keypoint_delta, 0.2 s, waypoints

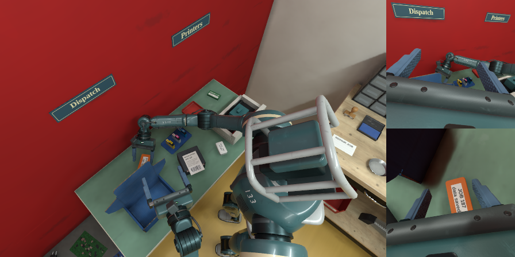R -256 1060 457, -11 74 -66, -98 2 18, 80. L -96 693 244, -40 7 91, 91 14 39, 110. Base. Camera 1141, 0 85 52, 100 0 0

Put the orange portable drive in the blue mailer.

R493517519503503504502501499 L500500500 B500500500
